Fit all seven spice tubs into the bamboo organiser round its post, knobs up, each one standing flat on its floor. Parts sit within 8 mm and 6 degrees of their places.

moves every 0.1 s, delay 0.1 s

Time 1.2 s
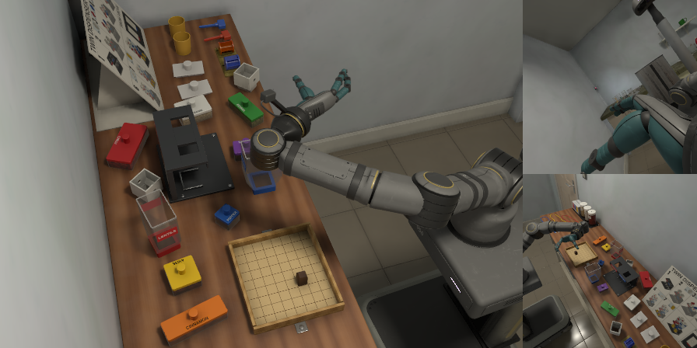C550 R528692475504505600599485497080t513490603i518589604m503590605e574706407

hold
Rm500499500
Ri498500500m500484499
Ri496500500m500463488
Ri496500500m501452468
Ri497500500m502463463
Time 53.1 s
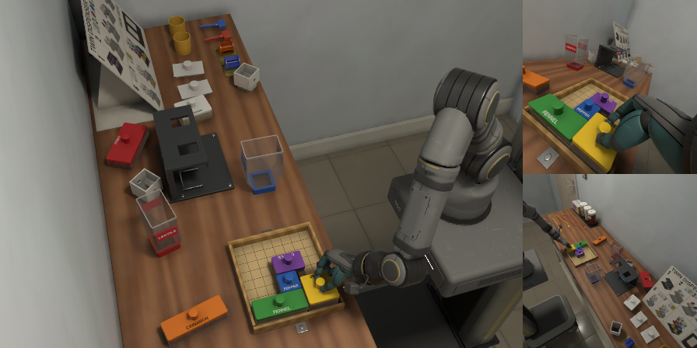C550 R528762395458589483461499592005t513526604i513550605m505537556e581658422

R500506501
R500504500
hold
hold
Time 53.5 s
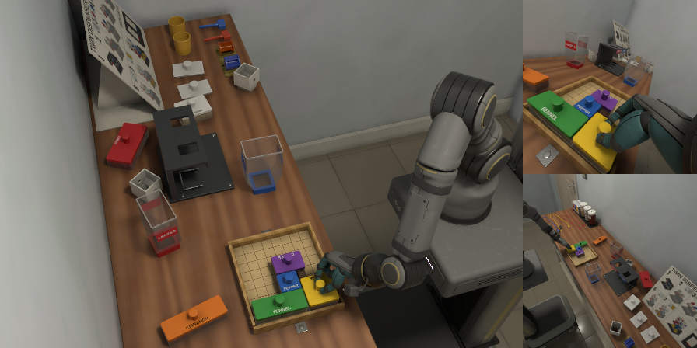C550 R529763395458589483461499592005t513526604i513550605m505537556e580659421

hold
R499501501t501505499i500495499
Rt500502500i500498500
Rt500499500i500501500
Rt500499500
Rt500498500i500502500
Rt500498500i500503500
Rt500495500i500507500m500500501
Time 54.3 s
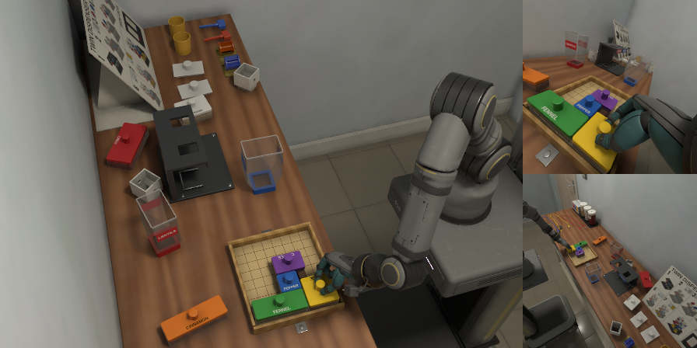C550 R528764395458589483461499592008t513524605i513552606m505537556e580659421

Rm500500502
hold
Rm500500502
Rm500500505
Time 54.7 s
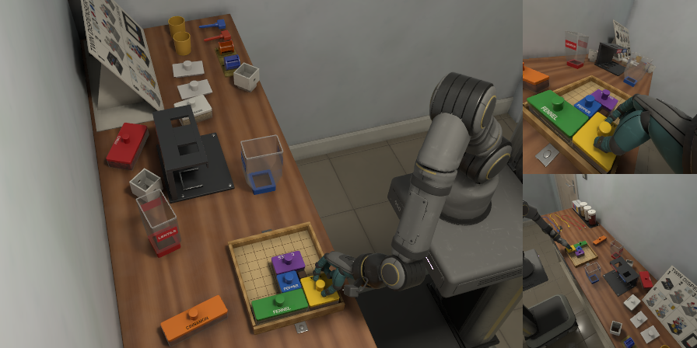C550 R528764395458589483461499592015t513519605i513559606m505537558e580659421

Rt500501500
Rm500500502
Rm500500502
Rm500500501
hold
R499498500t500498500i500502500
R497491500t500494500i500505500
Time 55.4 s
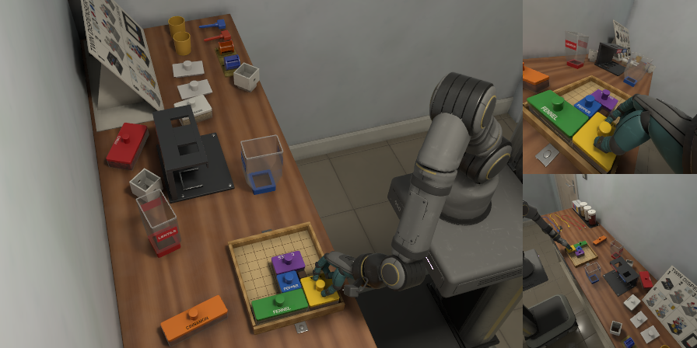C550 R528764395458589483461499592015t513520605i513559606m505537562e580659421

R492482499500499500500
R479475497500495500500
R466473494500489500500
R456478492500483500500
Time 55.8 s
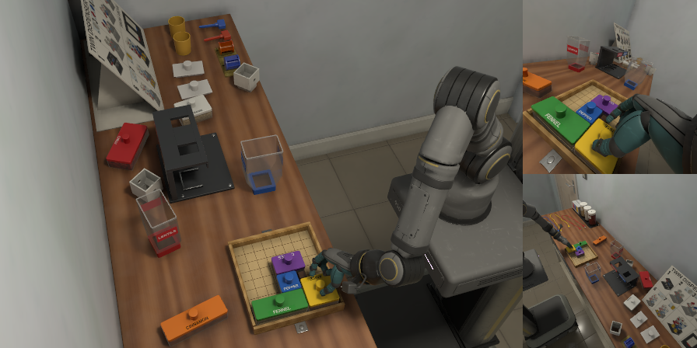C550 R524758394459589482458499591022t513515605i513564606m505537562e582657424

R453485492500479500500
R454491492500478500500
R456495493500477500500
R459497493500477500500
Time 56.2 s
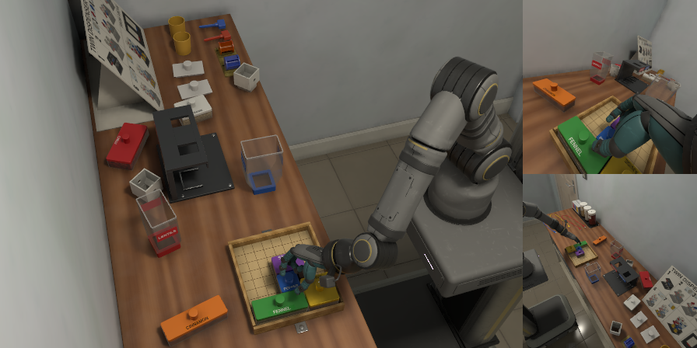C550 R508752391465589472437499578023t513515605i513564606m505537562e579657427

R460499493500477500500
R461500493499477500500
R461501493499477500500
R461501493499477500500
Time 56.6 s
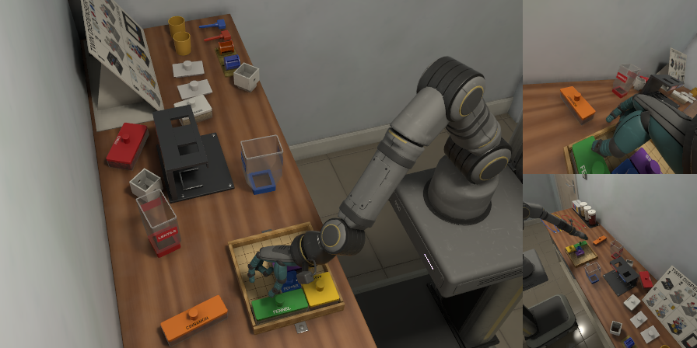C550 R495752388474590464418499557023t513515605i513564606m505537562e574659429

R460502492499477500500
R458503492499476500500
R456504491500477500500
R454506490500478500500
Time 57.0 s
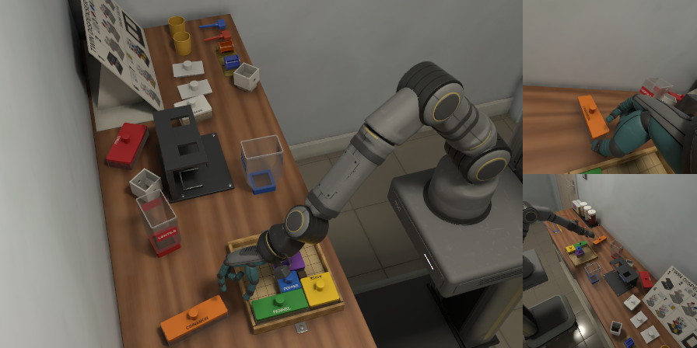C550 R481753385486590458405500531023t513515605i513564606m505537562e564666432

R454507490499480500500
R459508493498485500500
R468509495498491500500
R481508497
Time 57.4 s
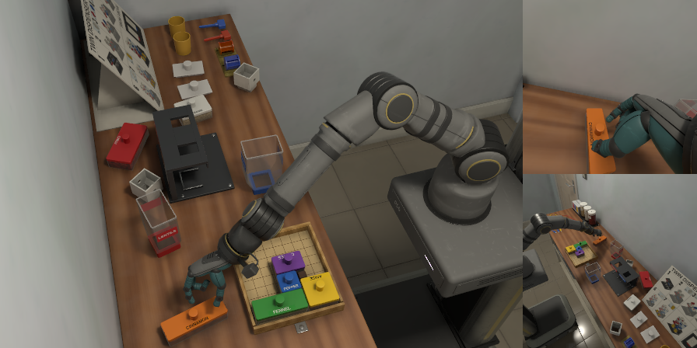C550 R466755381496590456400500509023t513515605i513564606m505537562e550681443

R491507498499498500500
hold
hold
R500500500
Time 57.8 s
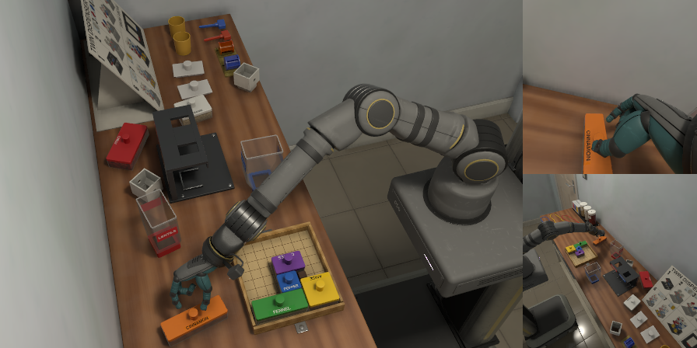C550 R462758380497589455400500507023t513515605i513564606m505537562e548685444

hold
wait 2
R501507500t500504500i500496500
R501515499t500507500i500494500
R501521499
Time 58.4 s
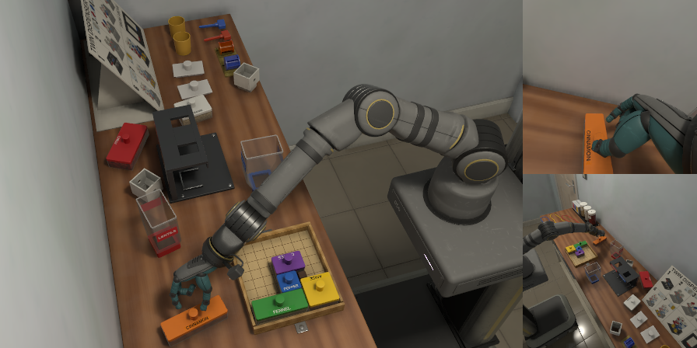C550 R462759380497589455400500507021t513516605i513562606m505537562e548685443

R500520500t500506500i500494500
R500513500t500505500i500494500
Rt500505500i500494500
Rt500504500i500494500
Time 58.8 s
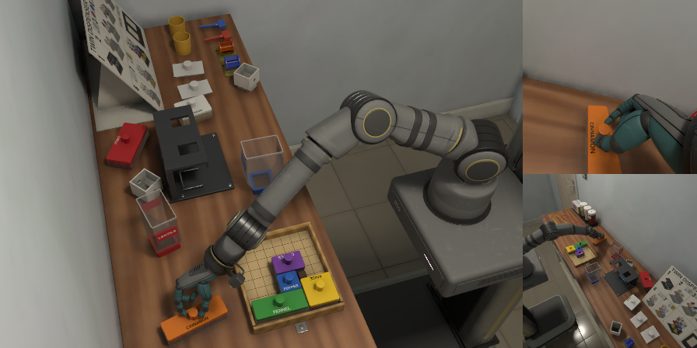C550 R462765380497589455400500507010t513523605i513555606m505537562e547687441

Rt499500500i500493500
Ri500493500
Rt500504499i501496499
Rt501510497i501494497m500500498
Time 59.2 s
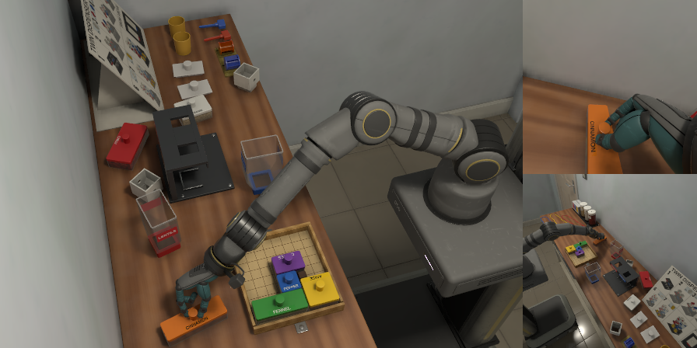C550 R462765380497589455400500507007t513523605i513550607m505537562e547687441

Rm500500497
Rt501511498i501493498
Rt500509498m500500497
Rm500500497
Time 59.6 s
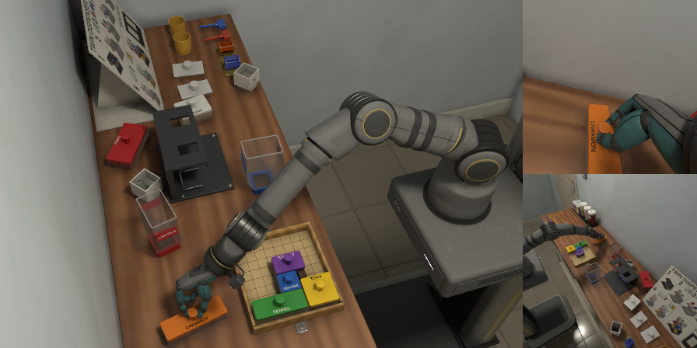C550 R463765380497589455400500507005t513526605i513551606m505537560e547687441

R500498501i501491497
R501491501
R503482503500501501500t501508498m500500498
R510469507500504501500
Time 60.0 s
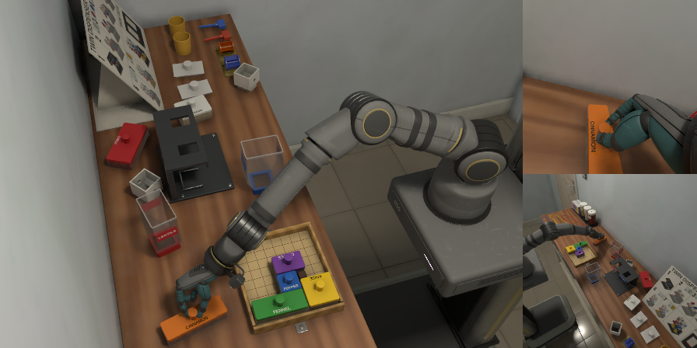C550 R463764380497589455400500507005t512526605i513550606m505537557e548686442

R518462512500507500500
R526464516501513500500
R529471518501519500500e540453477
R530478518501523500500e541459471
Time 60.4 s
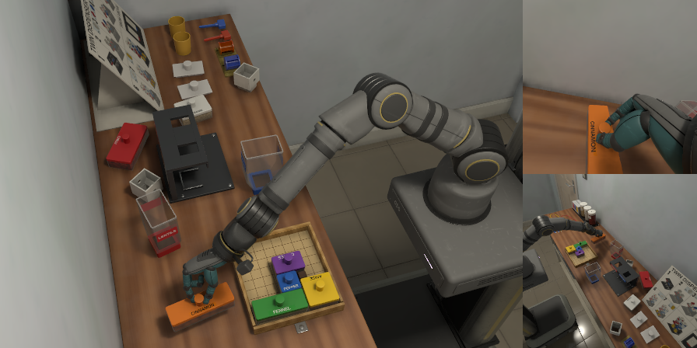C550 R469752384492589456402499517005t513526605i513550606m506537556e558671439

R529483518500524500500
R527487518500524501500
R526490518500524501500
R525492516500524500500
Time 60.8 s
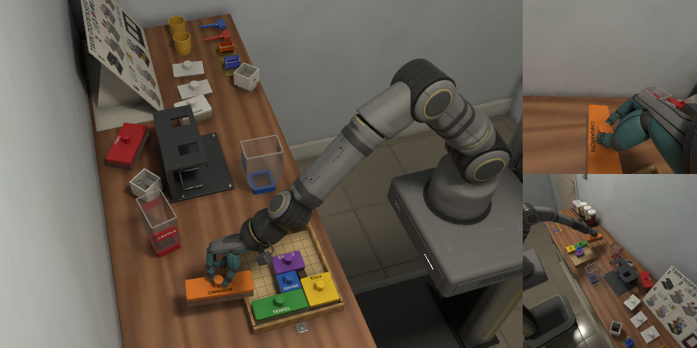C550 R479747391479589460411499545005t513526605i513550606m506537556e570661432

R525494515501524500500
R525496515501524500500
R524496514501523500500
R524496514500523500500
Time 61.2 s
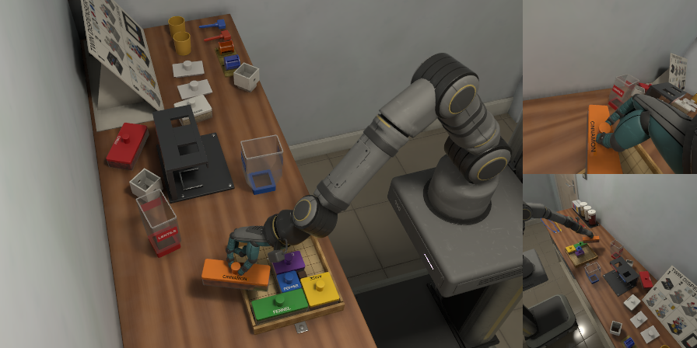C550 R487744396467589468427498569005t513526605i513550606m506537556e576658430

R523497514501523500500
R523498513501524500500
R523498514501524500500
R523498514500524500500
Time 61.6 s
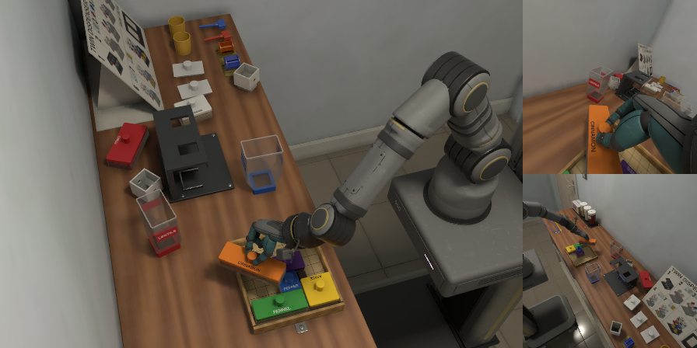C550 R495743401459589479450498587005t513526605i513550606m506537556e579657429

R523498515500523500500
R523499514500523500500
R524499515501523500500
R525500515501524500500
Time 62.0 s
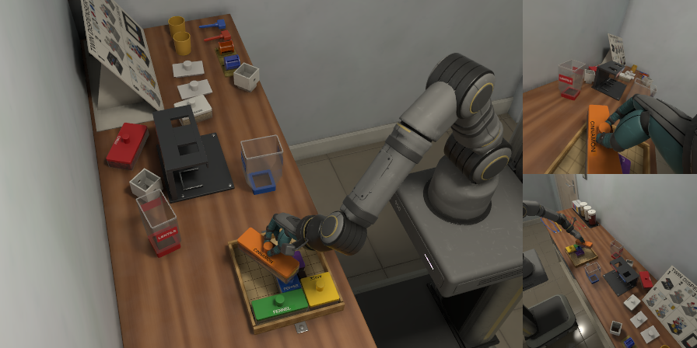C550 R505743407454589493480498598005t513526605i513550606m506537556e580656428

R526500516501524500500
R527502517500524500500
R529504519500523500500
R530508520500522500500
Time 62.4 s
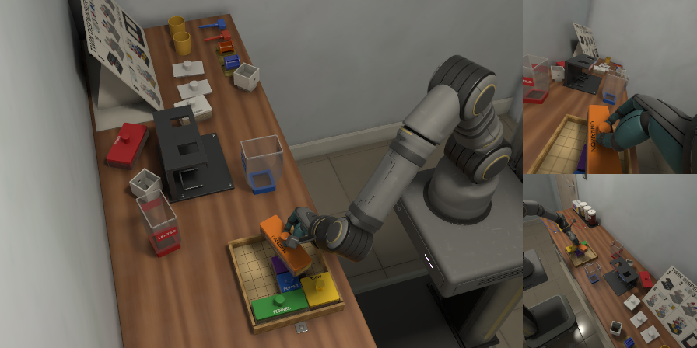C550 R513744413454589505506497600005t513526605i513550606m506537556e580656427

R530511520500520500500
R525516517500514500500
R519519513
R510517508
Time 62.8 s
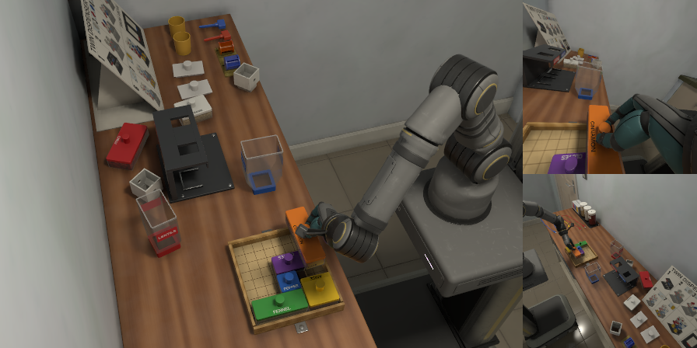C550 R523748420455588515528497596005t513526605i513550606m506537556e580656427

R504510504
R501504501
hold
hold
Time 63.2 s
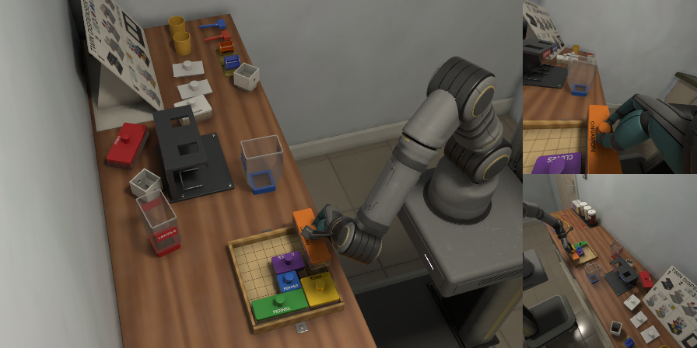C550 R525752421456588516528497596005t513526605i513550606m506537556e580657426

hold
R499500501
R500502501
R500504501499499500500
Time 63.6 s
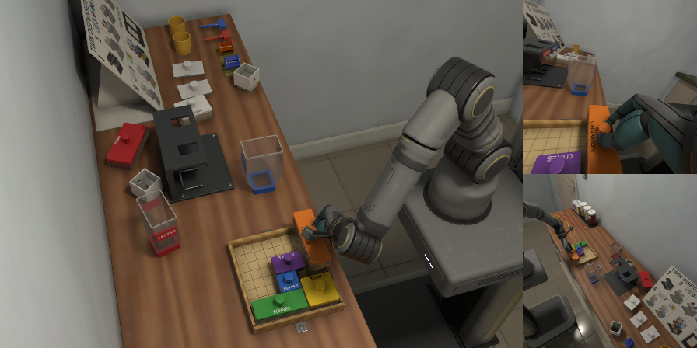C550 R525752421456588515528497596005t513526605i513550606m506537556e579657426

R501505501
R500505501499499500500
R500506500
R499506500
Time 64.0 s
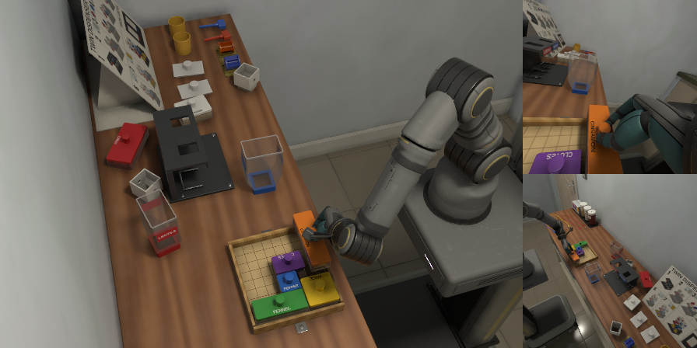C550 R525754421456588514527498596005t513526605i513550606m506537556e579657426

R498506499
R498505499
R498505499
R498505499
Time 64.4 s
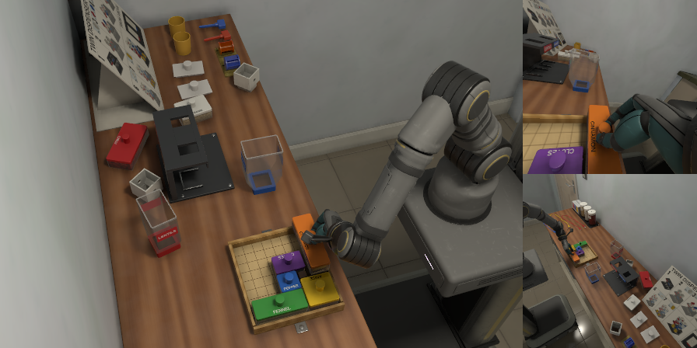C550 R525756420456589514527498596005t513526605i513550606m506537556e577659425

R498506499
R499506499
R499506500
R500506501
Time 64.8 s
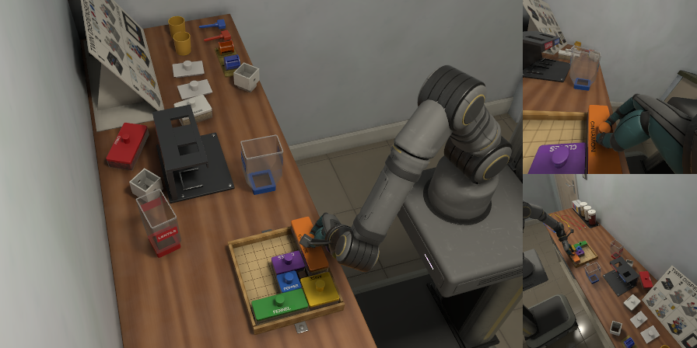C550 R524759420456589514527498596005t513526605i513550606m506537556e576660424

R500506501
R500506501
R500506501
R499506501
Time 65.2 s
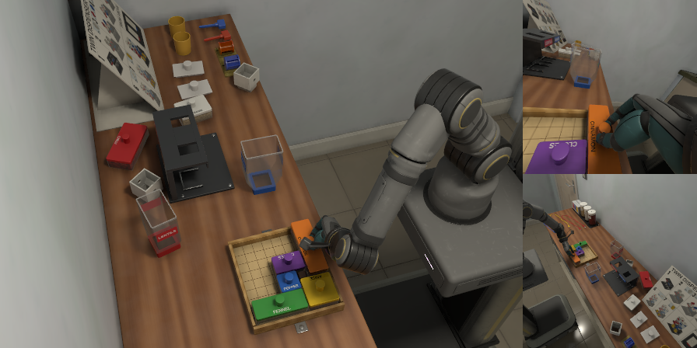C550 R524761420456588514527498596005t513526605i513550606m506537556e574661423

R500506501
R500506501
hold
hold
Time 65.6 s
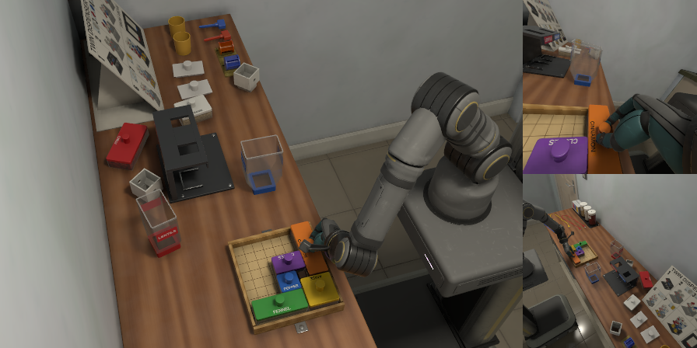C550 R524763420456588514527498596005t513526605i513550606m506537556e573662422

hold
R500499501
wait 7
Rt501506499i501495499
Rt500502500i500498500
Rt500499500i500501500
Rt500499500i500501500
Rt500498499i500502499
Rt500498500i500503500
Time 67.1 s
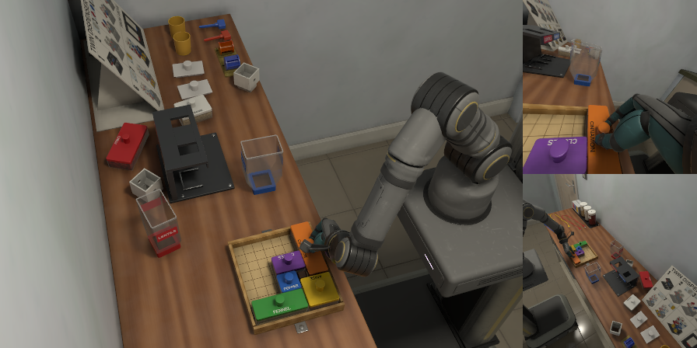C550 R525763420456588514527498596008t513524605i513551606m506537556e573662423

Rt500494500i500507500m500500501
Rt500495500m500500504
Rt500498500
Rm500500504
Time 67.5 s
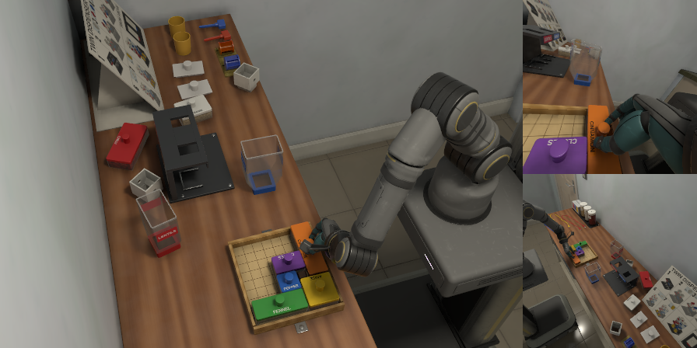C550 R525763420456589514527498596015t513519605i513558606m506537559e573662423

Rm500499503
Ri500500499m500500502
Rm500500502
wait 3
R499493500t499497499i499504500
R499485500t499495499i499506500
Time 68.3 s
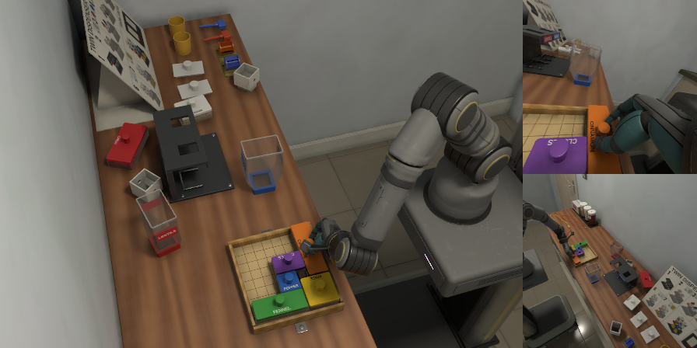C550 R525763420456588514527498596015t513520605i513558605m506536562e574662423

R499471500
R500460501t500497500i500503500
R499449501
R499443501
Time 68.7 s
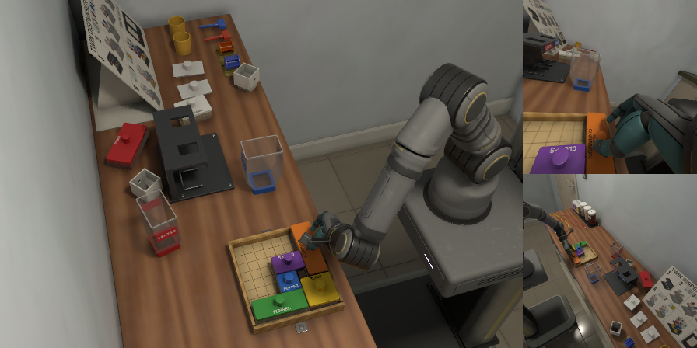C550 R524753420456589514527498596022t512515604i512564605m506536562e580656427

R499444500
R500451500
R500463500
R499474501
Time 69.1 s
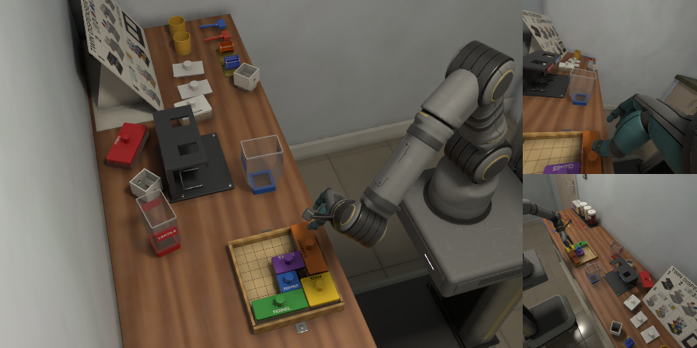C550 R525734420456589514527499596023t513515604i513564605m506536562e590651433

R499487501
hold
hold
hold
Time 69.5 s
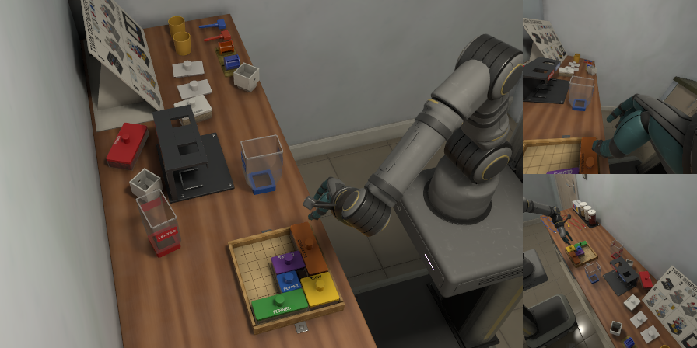C550 R524729420456589514527498596023t513515604i513564605m506536562e591651433

hold
hold
hold
R499500500
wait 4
B501495500
B503486500
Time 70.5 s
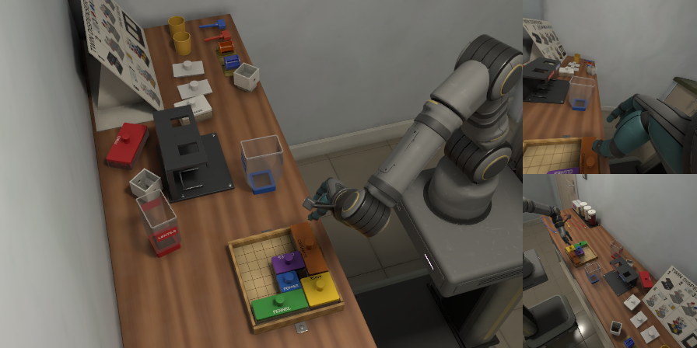C550 R524729420456588514527498596023t513515604i513564605m506536562e591651434

B505474500
B507464500
B508455501
B510447501
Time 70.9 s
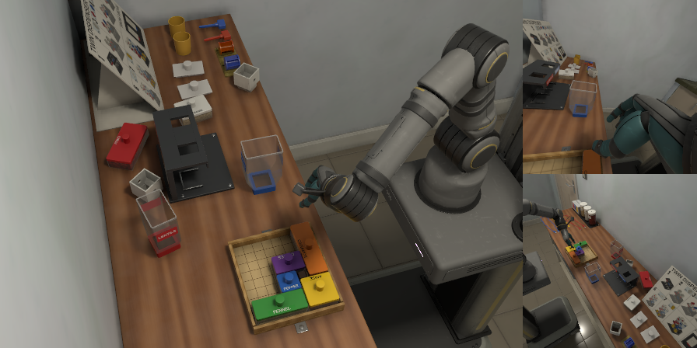C550 R517729434456588514527498596023t513515604i513564605m506536562e585651446

B512440501
B513434500
B513430500
B513428501
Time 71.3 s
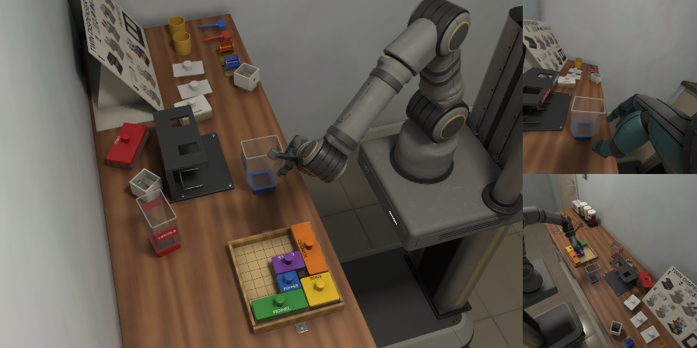C550 R506729455456588514527498596023t513515604i513564605m506536562e572651469

B514428501
B514429501
B513431500
B512436501
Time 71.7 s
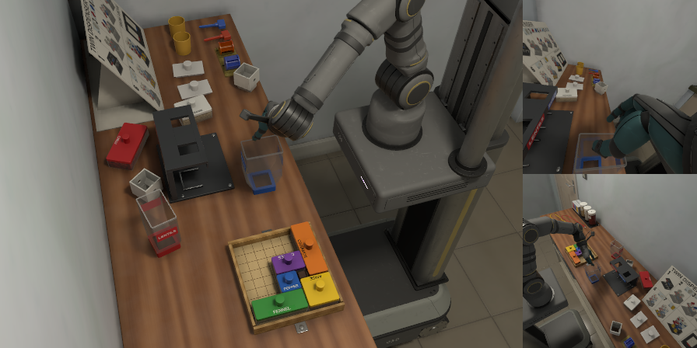C550 R492729480456589514526498596023t513515604i513564605m506536562e559651494

B511442501
B510450501
B508459500
B506469500
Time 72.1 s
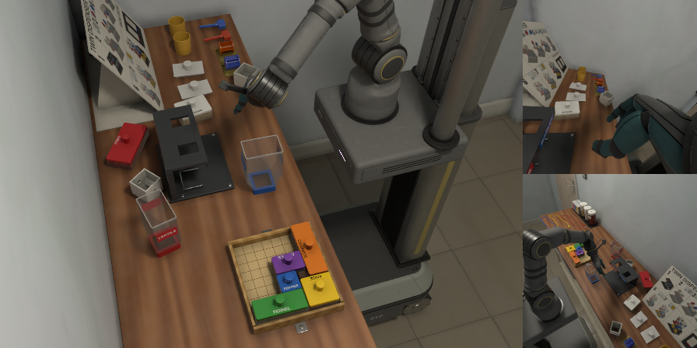C550 R482729500456589514526498596023t513515604i513564605m506536562e549651513

B504479500
B502490500
hold
hold
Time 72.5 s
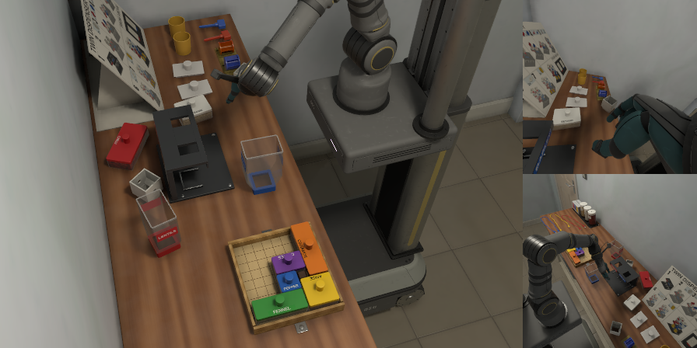C550 R480729504456589514526498596023t513515604i513564605m506536562e546651518

hold
hold
R494504507500499500500
R488509513500498499500
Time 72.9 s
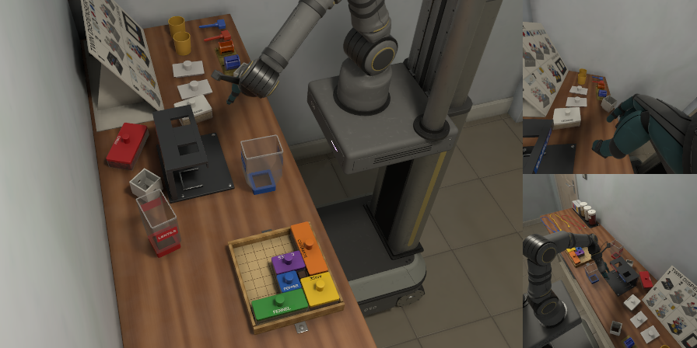C550 R480729504455588514526498597023t513515604i513564605m506536562e546651518

R479517523499495498500
R471522530499492498500
R466527537499490498500
R463530540499488497500
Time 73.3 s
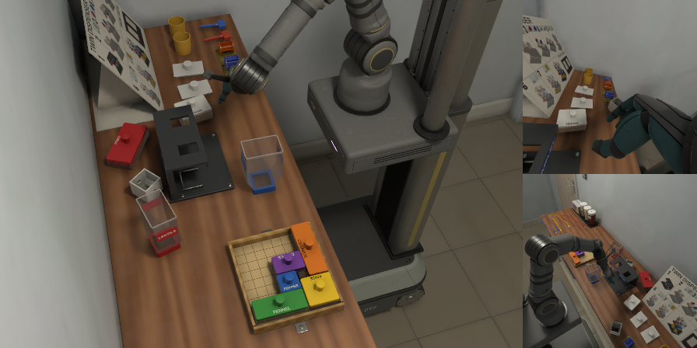C550 R471736514457590510518498598023t513515604i513564605m506536562e543652519

R462532542499487496500
R462533542499486496500
R465532539499488497500
R468531534499490498500
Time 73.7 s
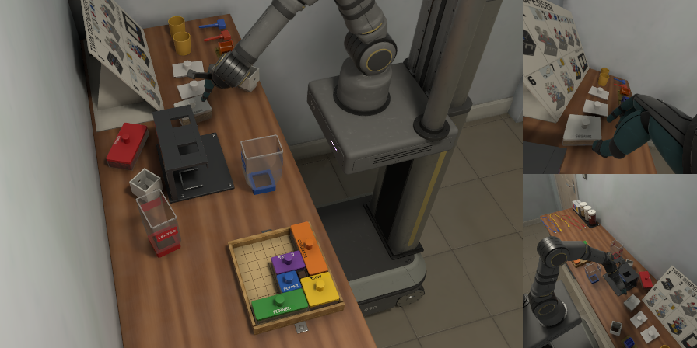C550 R458748528460592502503499600023t513515604i513564605m506536562e534655520

R475527527499493499500
R482523519
R490515511
R495509505500499500500
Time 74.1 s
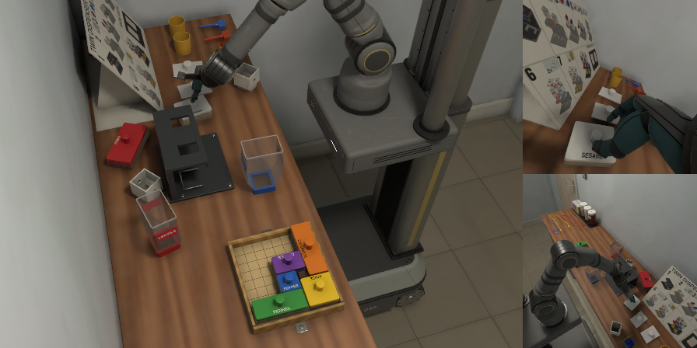C550 R451757535462592499497500600023t513515604i513564605m506536562e526659521

hold
hold
hold
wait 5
R499508500500500501500t500505500i500496500
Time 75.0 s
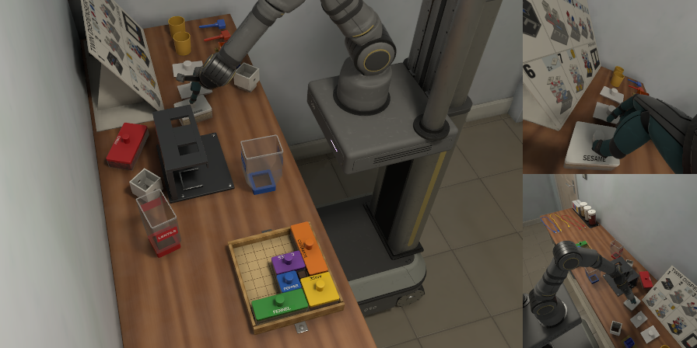C550 R450758536462592499496500600023t513515604i513564605m506536562e526660521

R499516501
R499521501t500505500i500496500
R499518501t500504500i500496500
R500512501t500504500i500496500
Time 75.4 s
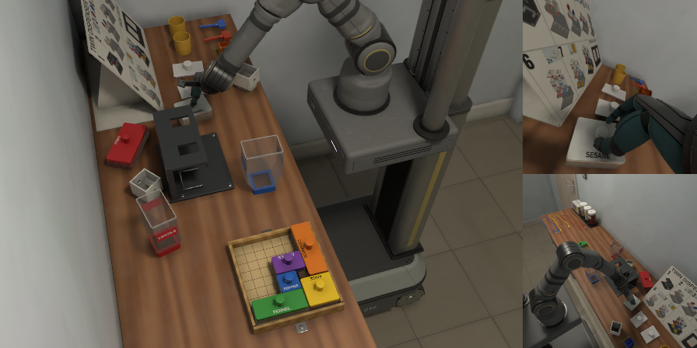C550 R450764536461592499496500600015t513520604i513560605m506536562e522663520

Ri500496500
Rt500504500i500496500
Rt500504500i500496500
Ri500496500
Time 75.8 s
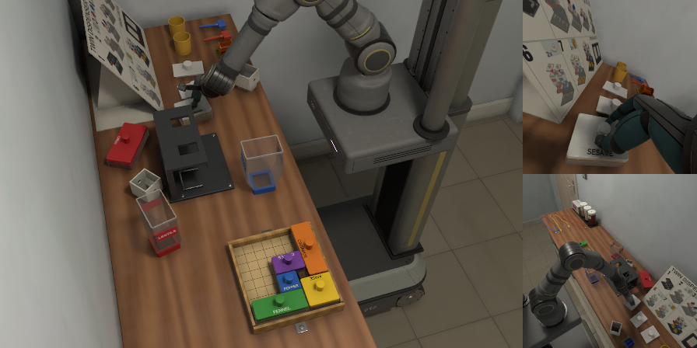C550 R450765536461592499496500600009t513524604i513555605m506536562e522663520

Rt500504500i500496500
Rt500499500i501496500
Ri501495500
Rt500503499i500497499
Rt500508498i500496498m500500498
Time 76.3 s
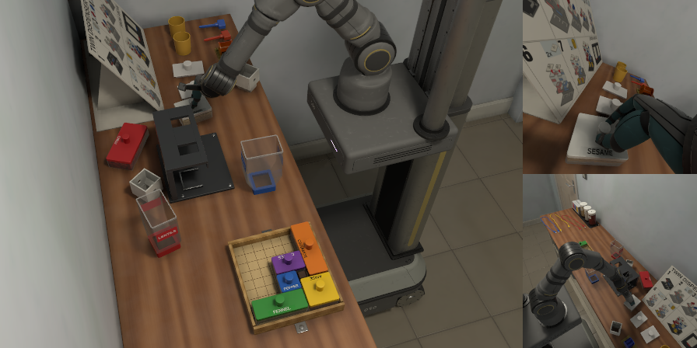C550 R450765536461592499496500600007t513524605i513551606m506536562e522663520

Rm500500497
Ri501496499
Rt501506499i501495499m500500497
Ri501494499m500500497
hold
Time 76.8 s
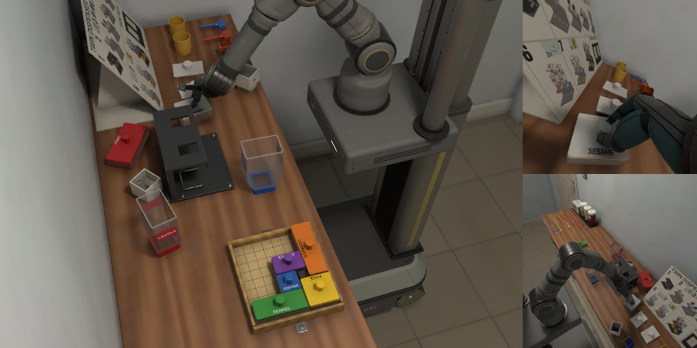C550 R450765536461592499496500600004t513527604i513552605m506537559e522663520

hold
Rm500500498
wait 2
R499491500
R499481500
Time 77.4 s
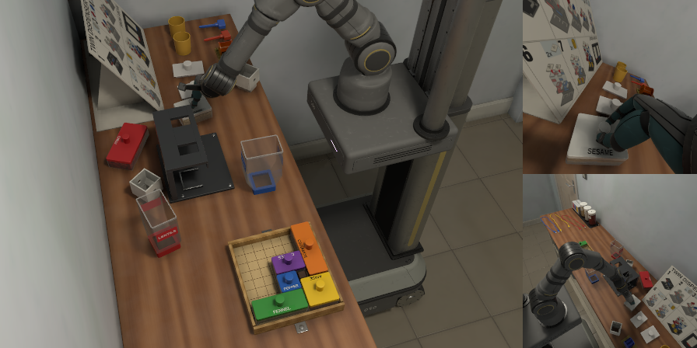C550 R450765536461592499496500600005t513527604i513551605m506537556e522663520

R500465500
R501453500
R501443497
R502438494
